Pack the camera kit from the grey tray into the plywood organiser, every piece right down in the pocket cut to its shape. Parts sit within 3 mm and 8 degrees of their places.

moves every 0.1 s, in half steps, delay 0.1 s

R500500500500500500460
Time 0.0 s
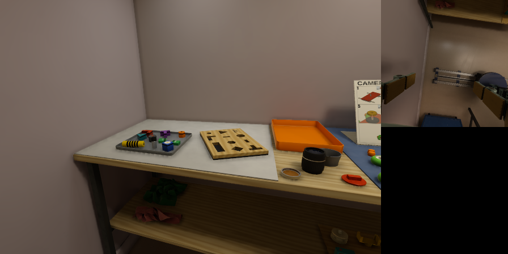C517 R408518266500600500595500468176e493377206

R509492506500500500460
R525482516500500500460
R548478533500498500460
R569484550500498500460
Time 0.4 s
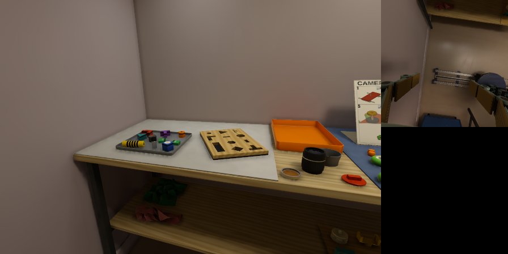C517 R414515269500600500595500469142e497374207

R583490559500498500473
R589494560
R591498563500498498500
R590498565500498498500
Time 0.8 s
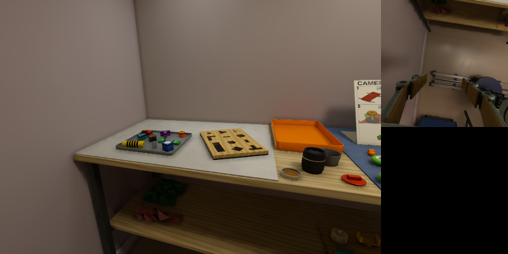C517 R433514283499600500595501470115e509370213

R591500563500498498500
R589500562500498498500
R589500562501498496500
R591500563501498496500
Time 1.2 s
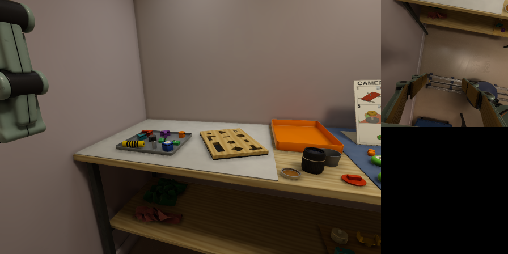C517 R453514296499600499596501472115e519368220

R591500563501496496500
R589500562
R589500562502498498500
R588500564502498498500
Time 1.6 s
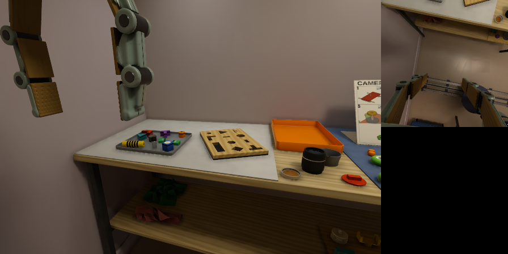C517 R473514310499600499597501474115e530367226

R590498565
R589500562503498497500
R589500562
R589500562501498496500
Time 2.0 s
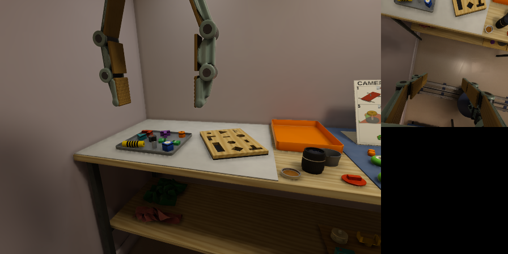C517 R491514322499600499597501476115e537368232

R591500563500498498500
R591502563502498498500
R591502563503498497500
R588502564503498497500
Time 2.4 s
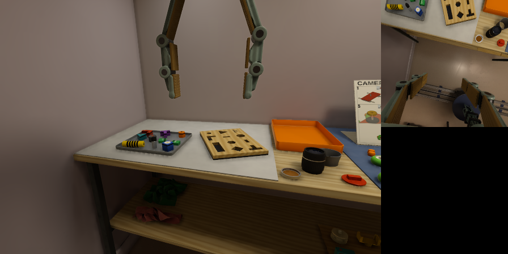C517 R513514337499600499597501477115e549371241

R589500562502498498500
R591500561502498498500
R591500563503498497500
R588500564503498497500
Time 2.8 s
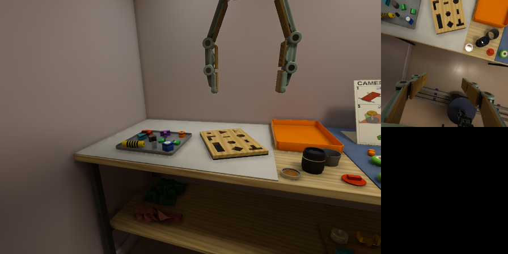C517 R533514351499600499598501479115e559375249

R589500562502498498500
R591502563502498498500
R591502563502498498500
R588500564503498497500
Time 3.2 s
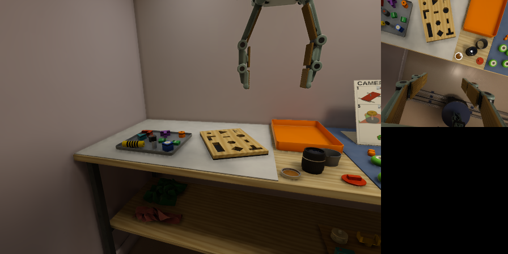C517 R553513365499600499598501481115e569382258

R588502564503496497500
R589502562
R591504563502498498500
R589508562
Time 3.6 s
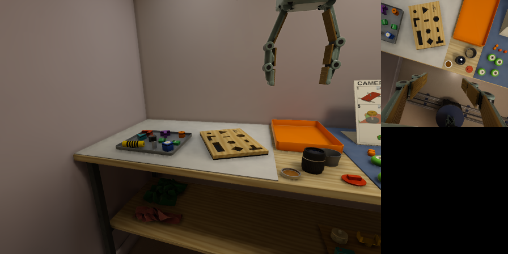C517 R574514378499600499599501483115e579391267

R585524559502498498500
R578542556
R567568549503498497500
R553586540
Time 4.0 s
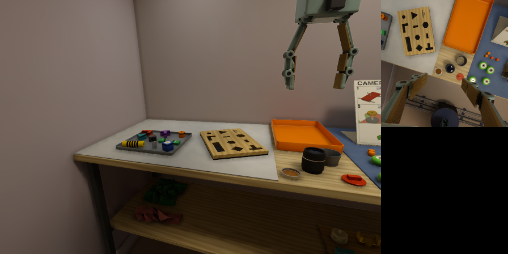C517 R591522390499600498599501485115e588405278

R537598528504498499500
R524604520504498499500
R512596509504498499500
R505584505
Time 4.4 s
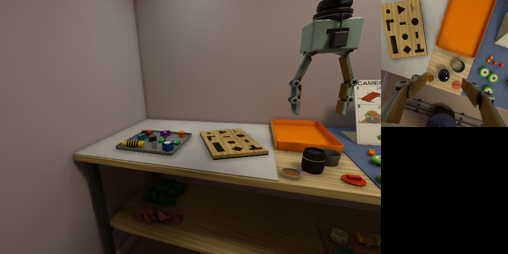C517 R598544395499600499599501486115e592418285

R502562502504498499500
R498542502502498498500
R498522500
R498508500
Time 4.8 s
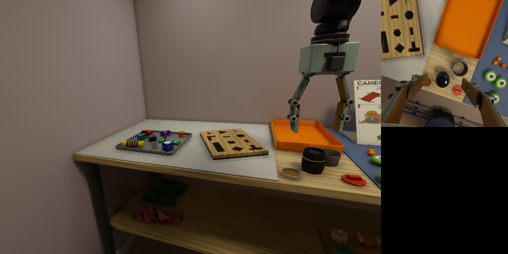C517 R598553395500600499599500487115e592422287

hold
hold
hold
B500502500
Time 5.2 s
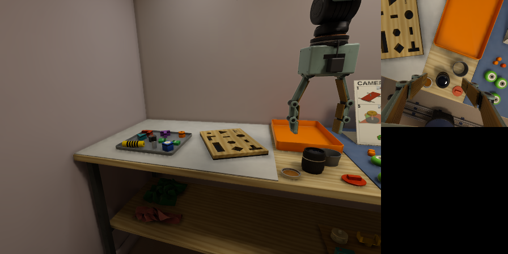C517 R598554395500600500599500487115e592421287

B500506500
B500512500
B500518500
B500524500
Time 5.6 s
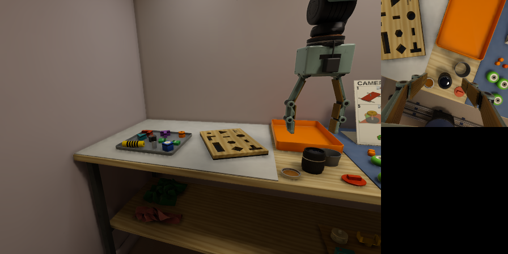C517 R594554397500600500599500487115e588421289

B500530500
B500536500
B500541501
B500545501
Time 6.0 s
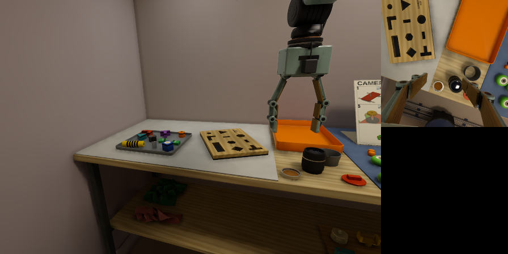C517 R579554401499600500599500487115e573421294

B500549500
B500554500
B500557500
B500560501
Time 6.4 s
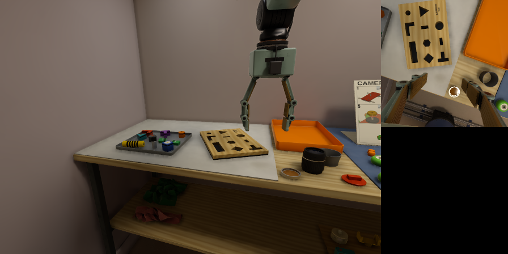C517 R556554409500600500599500488115e551421301

B500563501
B500566500
B501567500
B501568500
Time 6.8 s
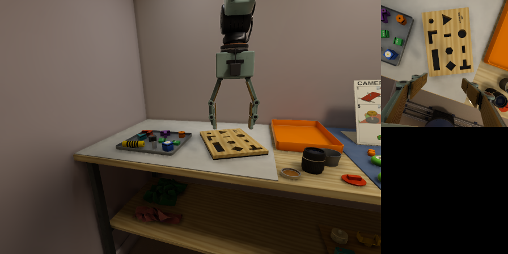C517 R529554418500600500599500488115e524421310

B500568501
B500568501
B500568501
B500567500
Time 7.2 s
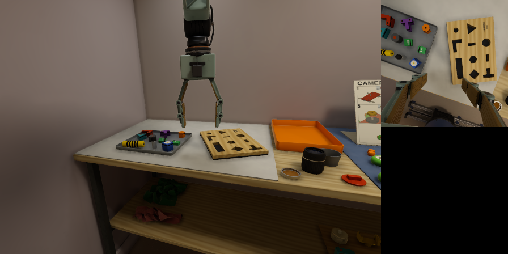C517 R500554428500600500599500488115e495421320

B501566500
B501564500
B500561500
B500557501
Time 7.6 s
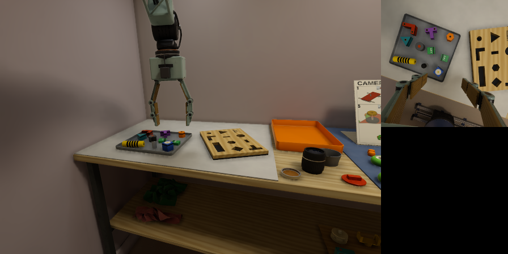C517 R473554437500600500599500488115e468421329

B500553501
B500550500
B501546500
B501541500
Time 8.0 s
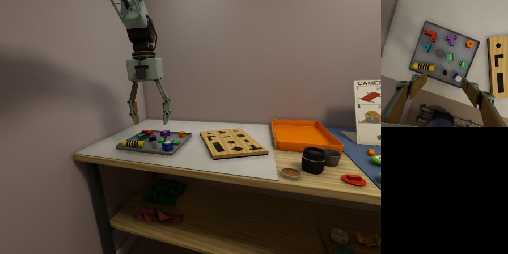C517 R451554444500600500599500488115e446421336

B500536500
B500531500
B500525501
B500519501
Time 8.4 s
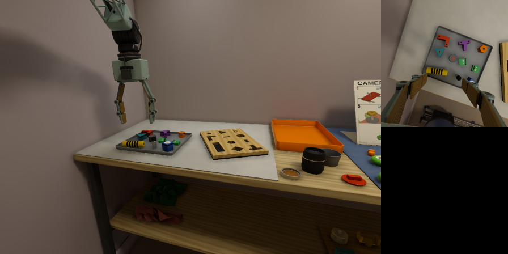C517 R438554448500600500599500488115e433421341

B500513500
B500507500
hold
hold
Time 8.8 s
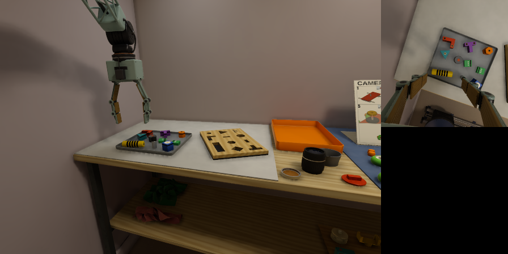C517 R434554450500600500599500488115e429421342

hold
hold
R491510502
R483524504
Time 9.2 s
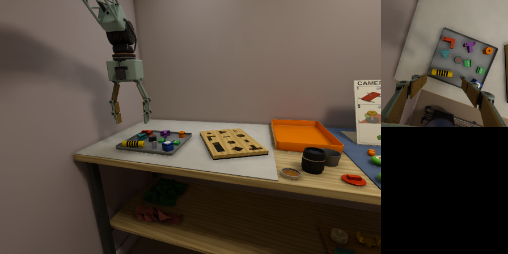C517 R434554450500600500599500488115e429422342

R485544503
R494556501
R498556502
R498548502
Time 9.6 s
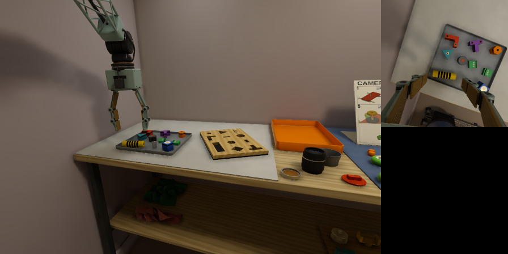C517 R432566450500600499599500488115e428428345

R500528500
R500518500
R500510500
hold
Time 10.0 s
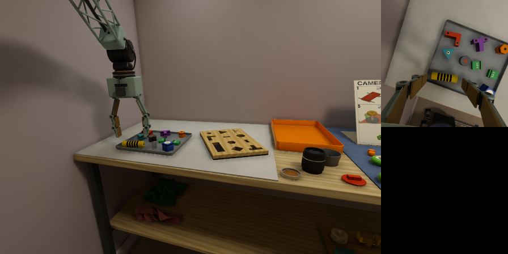C517 R432570450500600500599500488115e428431346

hold
hold
R500512498500502500500
R500522498
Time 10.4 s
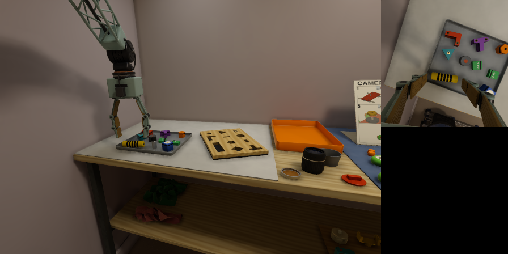C517 R432571450500600500599500488115e428431346

R500530500
R500530500
R500522500
R500512500
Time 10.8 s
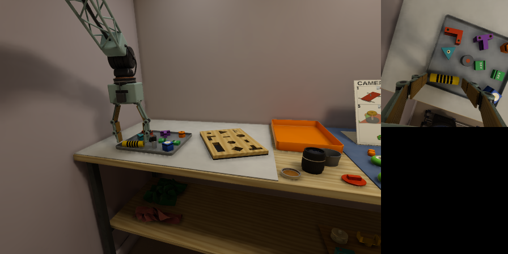C517 R432577450500600500599500487115e428434348

hold
R500500500502500500479
hold
hold
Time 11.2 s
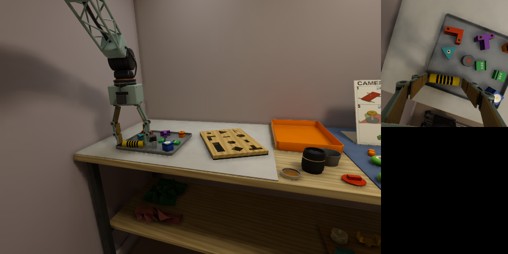C517 R432577450500600500599500487106e428434347

hold
hold
hold
R500502500498500500494
hold
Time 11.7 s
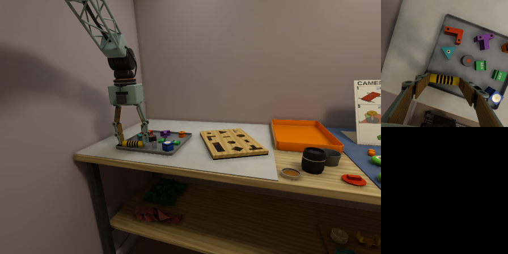C517 R432577450500600500599500487098e428434348

hold
hold
R500480500
R502456498500502498500
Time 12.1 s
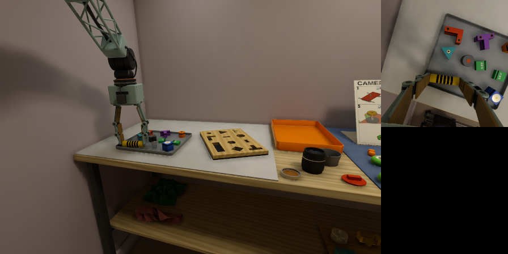C517 R432576450500600500599500487098e428433347

R513430497500512498500
R530422494500524500500
R558432488498530502500
R583450485498534502500
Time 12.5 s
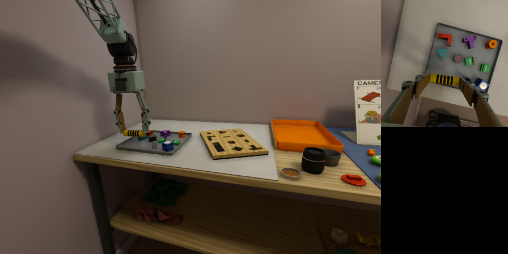C517 R438561448501600501596500472098e432423343

R598474482498536502500
R602486481500536500500
R602496481500536500500
R602498481498536498500
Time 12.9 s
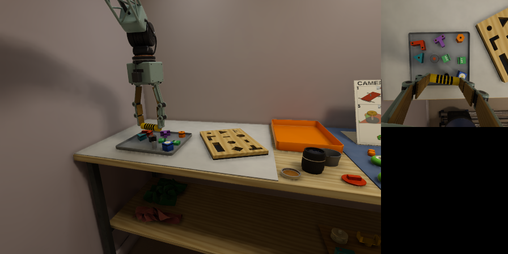C517 R460557444499600501585501447098e445420339

R602500481498534498500
R600500481498534498500
R602500481500536498500
R602500481500536498500
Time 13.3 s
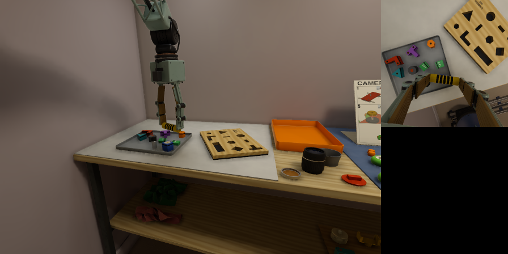C517 R483557440499600500567500426098e458420337

R602500481500536498500
R600502481500534498500
R600506481500534498500
R600512481500536498500
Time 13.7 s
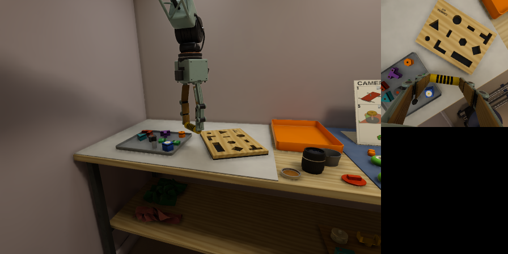C517 R505557435499600500544501410098e471422334

R594528482498534498500
R583540485500532498500
R559550490500528498500
R536550494500522498500
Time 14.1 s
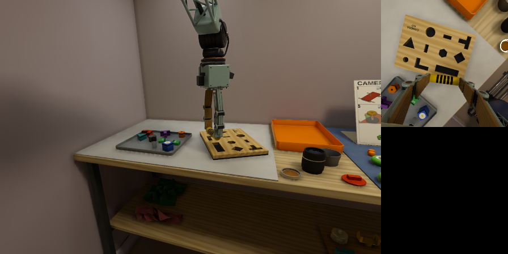C517 R523565432498600500520500402098e482430334

R517540498501516496500
R504528499501510496500
R498512500
hold
